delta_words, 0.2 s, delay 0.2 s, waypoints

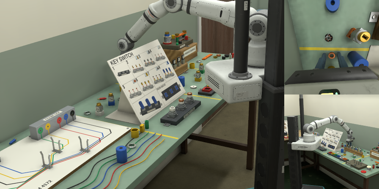R -108 670 1940, 1 100 -1, 90 -1 -43, 36. Base. Camera 683, -2 35 94, 100 6 0

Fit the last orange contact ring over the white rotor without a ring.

R right 0 ccw 1 close 21 B500500500
